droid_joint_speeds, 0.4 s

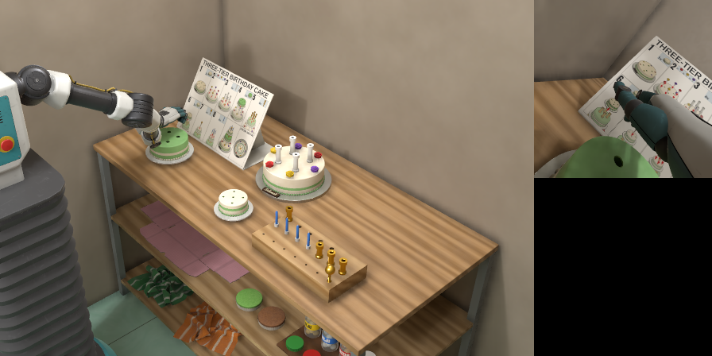R joints -37 59 64 -30 -37 134, 211 -779 79, 15 -44 -88, 29 -84 47, 0, tips 64 95 80, 23 81 105, 5 84 111, -13 79 106, -32 69 91. Torso joints 446. Base. Camera -1752 502 1443, 61 -55 -57, -67 -74 0

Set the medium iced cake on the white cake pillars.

[0.17, -0.11, -0.37, -0.34, 0.27, 0.20, 1.00, 0.000, 0.000, 0.000, 0.000, 0.000, 0.000, 0.000, 0.000, 0.000, 0.000, 0.000, 0.000, 0.000, 0.000, 0.000, 0.000, 0.000, 0.000, 0.000]
